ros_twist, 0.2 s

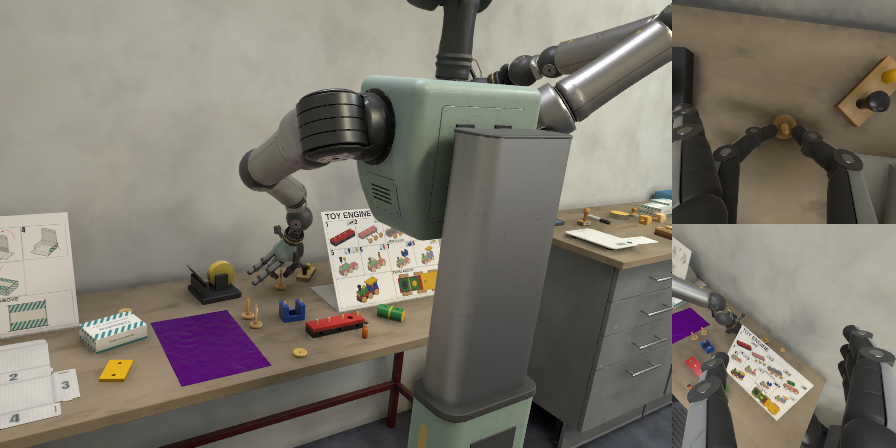R 432 -331 595, 79 38 -48, 57 -74 36, 126, tips 0 -75 145, 23 74 147, 0 74 147, -23 74 147. L 689 20 51, 42 1 -91, 3 -100 0, 15, tips 0 18 144, 23 -97 134, 0 -15 146, -23 -100 132. Base. Camera -693 682 669, 82 -50 -28, -50 -86 7

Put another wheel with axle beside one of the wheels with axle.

right_twist: {linear: {x: 0.000, y: 0.000, z: 0.000}, angular: {x: 0.00, y: 0.00, z: 0.00}}
right_gripper: {position: 0.126}
right_thumb: {thumb_x: 0.000, thumb_y: 0.000, thumb_z: 0.000}
right_index: {index_x: 0.000, index_y: 0.000, index_z: 0.000}
right_middle: {middle_x: 0.000, middle_y: 0.000, middle_z: 0.000}
right_ring: {ring_x: 0.000, ring_y: 0.000, ring_z: 0.000}
left_twist: {linear: {x: 0.002, y: 0.001, z: -0.002}, angular: {x: 0.00, y: 0.00, z: 0.00}}
left_gripper: {position: 0.019}
left_thumb: {thumb_x: 0.000, thumb_y: 0.011, thumb_z: 0.007}
left_index: {index_x: 0.000, index_y: 0.003, index_z: 0.006}
left_middle: {middle_x: 0.000, middle_y: -0.018, middle_z: 0.008}
left_ring: {ring_x: 0.000, ring_y: -0.005, ring_z: -0.008}
cmd_vel: {linear: {x: 0.000, y: 0.000}, angular: {z: 0.00}}
